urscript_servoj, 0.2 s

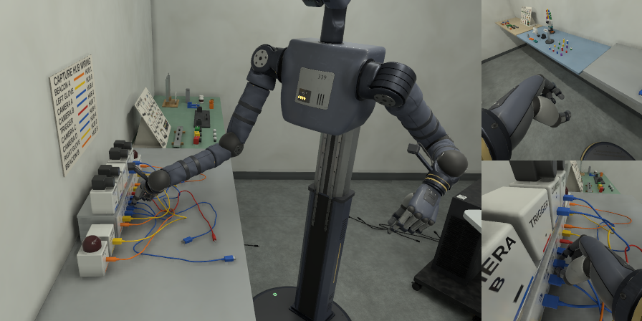R joints 19 9 4 62 -42 -87 149, 498 -488 44, 39 -45 -81, -75 -66 0, 3, tips 12 36 123, 15 67 126, 5 41 64, -10 38 59, -21 38 54. L joints -50 16 50 137 71 -62 10, 266 370 241, 19 -49 -85, -93 -36 0, 17, tips 15 -24 124, 15 -69 126, 6 -43 74, -9 -40 66, -21 -39 60. Torso joints 909. Base. Camera 1180 629 776, -69 -60 -40, -67 74 5
servoj([0.3233, 0.1630, 0.0635, 1.0875, -0.7382, -1.5214, 2.6018]) # right
rq_move(247) # right
set_thumb([0.012, 0.036, 0.123]) # right
set_index([0.015, 0.067, 0.126]) # right
set_middle([0.005, 0.041, 0.064]) # right
set_ring([-0.010, 0.038, 0.059]) # right
set_little([-0.021, 0.038, 0.054]) # right
servoj([-0.8656, 0.2791, 0.8751, 2.3895, 1.2442, -1.0883, 0.1782]) # left
rq_move(210) # left
set_thumb([0.015, -0.024, 0.124]) # left
set_index([0.015, -0.069, 0.126]) # left
set_middle([0.006, -0.043, 0.074]) # left
set_ring([-0.009, -0.040, 0.066]) # left
set_little([-0.021, -0.039, 0.060]) # left
set_torso([0.909])
set_base([0.000, 0.000, 0.0000])

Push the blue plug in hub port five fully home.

servoj([0.3063, 0.1694, 0.0603, 1.1078, -0.7308, -1.5061, 2.5835]) # right
rq_move(232) # right
set_thumb([0.012, 0.030, 0.123]) # right
set_index([0.015, 0.070, 0.125]) # right
set_middle([0.005, 0.041, 0.066]) # right
set_ring([-0.010, 0.038, 0.061]) # right
set_little([-0.021, 0.038, 0.055]) # right
servoj([-0.8653, 0.2790, 0.8742, 2.3909, 1.2423, -1.0884, 0.1799]) # left
set_little([-0.021, -0.039, 0.059]) # left
set_base([0.000, 0.000, -0.0004])
